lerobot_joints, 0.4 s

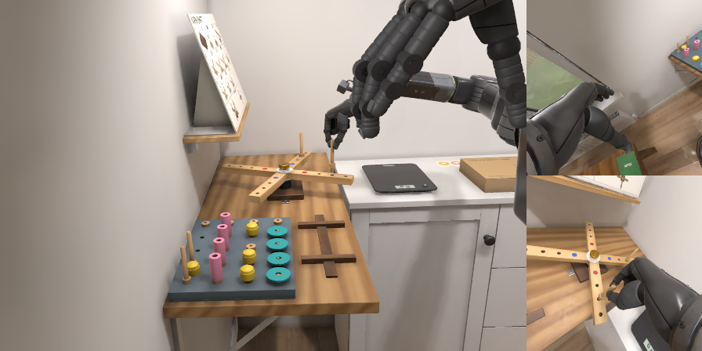R joints 105 100 -90 114 -118 76 -111, 393 -549 166, 15 9 -98, 64 -77 3, 0, tips 16 38 124, 16 58 125, 7 45 62, -10 43 56, -22 42 51. L joints 11 127 32 102 121 -80 30, 364 328 443, 0 0 -100, -100 0 0, 96, tips 15 12 123, 21 -106 124, 4 -106 125, -13 -107 122, -28 -104 102. Torso joints 263. Base. Camera 472 685 526, 10 -93 -34, -100 -8 -5
{"right_j1.pos": 105.3, "right_j2.pos": 99.7, "right_j3.pos": -90.0, "right_j4.pos": 113.8, "right_j5.pos": -118.5, "right_j6.pos": 76.3, "right_j7.pos": -111.3, "right_grip.pos": 0, "right_thumb_x.pos": 16.0, "right_thumb_y.pos": 38.0, "right_thumb_z.pos": 123.8, "right_index_x.pos": 16.3, "right_index_y.pos": 57.9, "right_index_z.pos": 124.8, "right_middle_x.pos": 6.9, "right_middle_y.pos": 45.1, "right_middle_z.pos": 62.4, "right_ring_x.pos": -10.3, "right_ring_y.pos": 43.2, "right_ring_z.pos": 56.1, "right_little_x.pos": -21.9, "right_little_y.pos": 41.8, "right_little_z.pos": 51.0, "left_j1.pos": 10.6, "left_j2.pos": 127.5, "left_j3.pos": 32.3, "left_j4.pos": 102.3, "left_j5.pos": 120.5, "left_j6.pos": -80.4, "left_j7.pos": 29.6, "left_grip.pos": 100, "left_thumb_x.pos": 15.0, "left_thumb_y.pos": 12.0, "left_thumb_z.pos": 123.1, "left_index_x.pos": 21.1, "left_index_y.pos": -105.6, "left_index_z.pos": 124.2, "left_middle_x.pos": 4.0, "left_middle_y.pos": -106.2, "left_middle_z.pos": 125.3, "left_ring_x.pos": -12.6, "left_ring_y.pos": -106.9, "left_ring_z.pos": 121.5, "left_little_x.pos": -28.2, "left_little_y.pos": -104.4, "left_little_z.pos": 102.2, "t1.pos": 262.6, "forward.pos": 0.0, "left.pos": 0.0, "turn_left.pos": 0.0}

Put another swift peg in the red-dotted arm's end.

{"right_j1.pos": 103.5, "right_j2.pos": 100.4, "right_j3.pos": -91.7, "right_j4.pos": 114.4, "right_j5.pos": -119.8, "right_j6.pos": 73.1, "right_j7.pos": -110.2, "right_grip.pos": 0, "right_thumb_x.pos": 17.3, "right_thumb_y.pos": 47.9, "right_thumb_z.pos": 120.7, "right_index_x.pos": 17.7, "right_index_y.pos": 48.7, "right_index_z.pos": 121.5, "right_middle_x.pos": 6.9, "right_middle_y.pos": 45.1, "right_middle_z.pos": 62.3, "right_ring_x.pos": -10.4, "right_ring_y.pos": 43.5, "right_ring_z.pos": 55.9, "right_little_x.pos": -21.3, "right_little_y.pos": 41.3, "right_little_z.pos": 51.3, "left_j1.pos": 10.6, "left_j2.pos": 127.5, "left_j3.pos": 32.3, "left_j4.pos": 102.3, "left_j5.pos": 120.5, "left_j6.pos": -80.4, "left_j7.pos": 29.6, "left_grip.pos": 100, "left_thumb_x.pos": 15.0, "left_thumb_y.pos": 12.0, "left_thumb_z.pos": 123.1, "left_index_x.pos": 21.1, "left_index_y.pos": -105.6, "left_index_z.pos": 124.2, "left_middle_x.pos": 4.0, "left_middle_y.pos": -106.2, "left_middle_z.pos": 125.3, "left_ring_x.pos": -12.6, "left_ring_y.pos": -106.9, "left_ring_z.pos": 121.5, "left_little_x.pos": -28.2, "left_little_y.pos": -104.4, "left_little_z.pos": 102.2, "t1.pos": 262.6, "forward.pos": 0.0, "left.pos": 0.0, "turn_left.pos": 0.0}
